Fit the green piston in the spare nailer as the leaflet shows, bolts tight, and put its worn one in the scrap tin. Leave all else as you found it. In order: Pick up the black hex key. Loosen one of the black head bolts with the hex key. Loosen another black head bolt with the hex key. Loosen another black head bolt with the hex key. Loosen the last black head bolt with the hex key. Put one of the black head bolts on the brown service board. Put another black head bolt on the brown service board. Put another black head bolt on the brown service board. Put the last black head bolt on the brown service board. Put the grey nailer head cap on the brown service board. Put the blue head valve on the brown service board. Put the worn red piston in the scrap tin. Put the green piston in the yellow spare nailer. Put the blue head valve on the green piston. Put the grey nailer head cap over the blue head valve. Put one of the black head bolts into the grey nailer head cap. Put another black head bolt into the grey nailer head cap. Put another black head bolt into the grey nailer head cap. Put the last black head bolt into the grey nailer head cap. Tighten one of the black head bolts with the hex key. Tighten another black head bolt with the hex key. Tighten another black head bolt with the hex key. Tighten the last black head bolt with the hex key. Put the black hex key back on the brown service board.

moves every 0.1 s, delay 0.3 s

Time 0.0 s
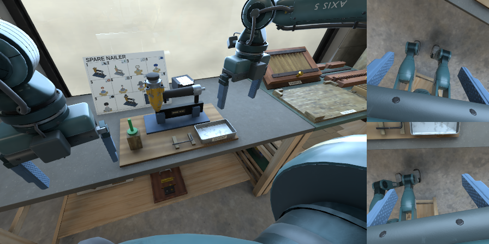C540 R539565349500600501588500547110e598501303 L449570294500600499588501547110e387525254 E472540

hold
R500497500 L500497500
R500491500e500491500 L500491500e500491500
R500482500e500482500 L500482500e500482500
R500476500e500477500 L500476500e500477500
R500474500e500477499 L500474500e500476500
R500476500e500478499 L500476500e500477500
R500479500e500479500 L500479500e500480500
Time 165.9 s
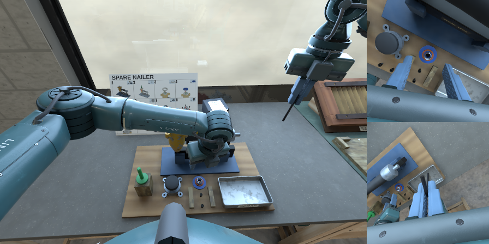C542 R575564340500600500594500465004e619524280 L513616323489598518595505531052e445548309 E497542

L498464501510486506500
L498465502510486505496e515472496
L497466503510486505500e516463493
L494470505510486505496e515463491
L491474508509487505500e511467490
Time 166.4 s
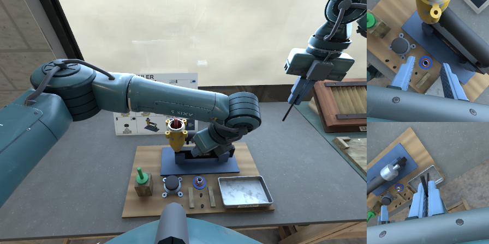C542 R575564340500600500594500465004e619524280 L512595324472590533582504558040e453533308 E497542

L487478514507491504496
L482482521504495502500
L476489529502497501496
L472496534501499500500
L473501533500500500495
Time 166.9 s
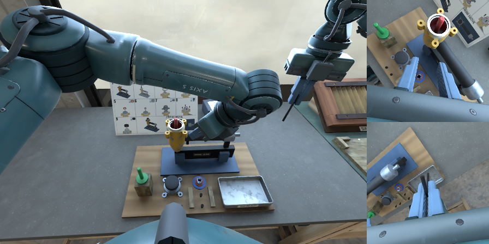C542 R575564340500600500594500465004e619524280 L506581331458582539568500573032e456518305 E497542

L476502529
L482502521
L489501512
L495500506
hold
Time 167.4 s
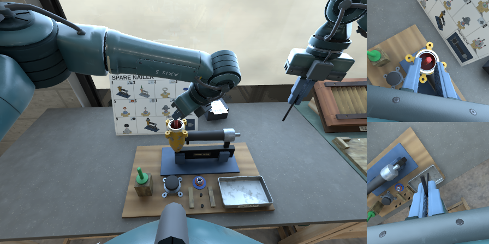C542 R575564340500600500594500465004e619524280 L493580346457582538567500574023e447518306 E497542

L500500501
hold
hold
hold
L500509500
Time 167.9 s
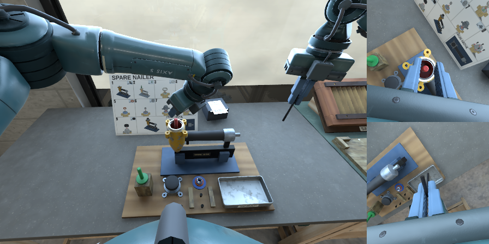C542 R575564340500600500594500465004e619524280 L491581348457582539567500574023e444518306 E497542

L500518500500501500500
L500520500
L500517500
L500513500
L500510500
L500506500
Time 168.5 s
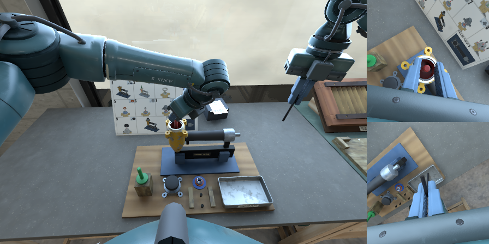C542 R575564340500600500594500465004e619524280 L491587348458582539568500573023e445521307 E497542

hold
hold
L500499500500500500476
hold
hold
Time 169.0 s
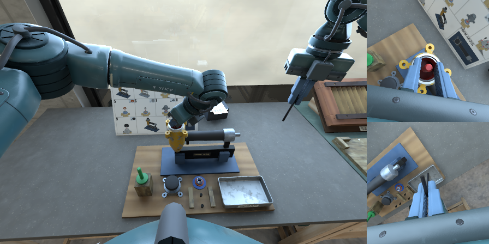C542 R575564340500600500594500465004e619524280 L491591348458582539568500573023e445524308 E497542

hold
hold
hold
L500493500
L500483500
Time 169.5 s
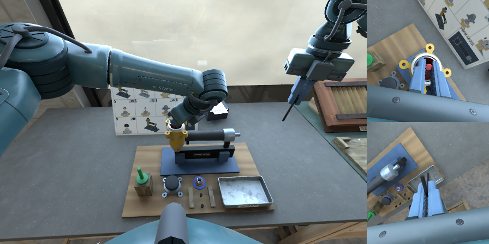C542 R575564340500600500594500465004e619524280 L491591348458582539568500573010e445524308 E497542

L500467500
L500454499500500500500
L500447499
L500449499
L503455494499498497500e500471488
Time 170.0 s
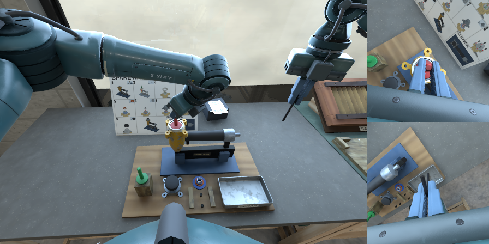C542 R575564340500600500594500465004e619524280 L491581348458582539568500573010e444520307 E497542

L508463487498496493500e499472487
L518479474497492485500
L526496462495488478500
L529509459493486475500
L529516463493486474500
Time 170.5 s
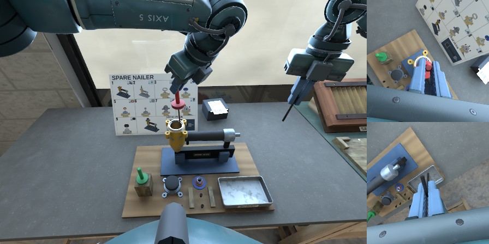C542 R575564340500600500594500465004e619524280 L494557344463586536565496576010e443505301 E497542

L528525470494487476500
L526532477494488479500
L525540484494489480500e489535512
L524544488495490480500e488538511
L523547489495490480500
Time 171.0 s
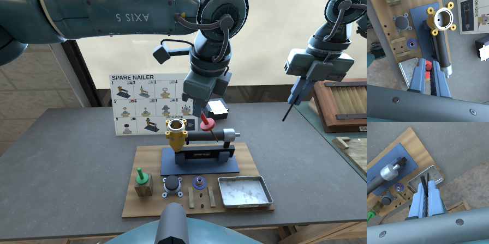C542 R575564340500600500594500465004e619524280 L509565325498598521539482590010e436509303 E497542

L523546489496489480500
L524546489496489480500
L523546490495490480500
L523546491495490481500
L523546491496489481500
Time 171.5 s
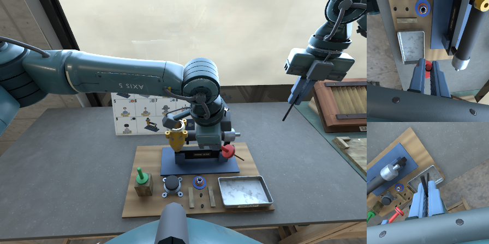C542 R575564340500600500594500465004e619524280 L522589318530594515512481597010e431528308 E497542

L522545490496489480500
L522545491495489480500
L522545492495489480500
L520542492496490482500
L512527495498494489500
